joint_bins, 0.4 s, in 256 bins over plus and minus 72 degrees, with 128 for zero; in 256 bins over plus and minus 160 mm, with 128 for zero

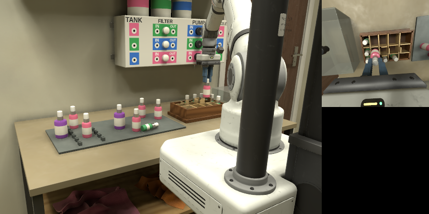R joints 31 47 71 0 63 -30, 626 -338 169, -2 1 -100, 1 100 1, 17. Torso joints 496. Base. Camera -368 515 382, 83 -50 -26, -51 -86 2

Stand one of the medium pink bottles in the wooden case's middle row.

128 131 129 128 124 128 0 128 128 128 128
